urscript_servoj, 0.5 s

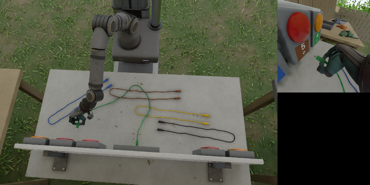R joints 25 36 16 89 105 -38 -38, 618 -210 96, 56 0 -83, 0 -100 0, 2, tips 16 28 90, 15 48 91, 5 37 53. Torso joints 495. Base. Camera 787 148 1120, -33 -6 -94, -7 100 -4
servoj([0.4358, 0.6281, 0.2720, 1.5517, 1.8386, -0.6619, -0.6654])
rq_move(248)
set_thumb([0.016, 0.028, 0.090])
set_index([0.015, 0.048, 0.091])
set_middle([0.005, 0.037, 0.053])
set_torso([0.495])
set_base([0.000, 0.000, 0.0000])

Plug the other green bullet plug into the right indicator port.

rq_move(255)
set_thumb([0.016, 0.035, 0.086])
set_index([0.016, 0.041, 0.088])
set_base([0.000, -0.122, 0.0024])
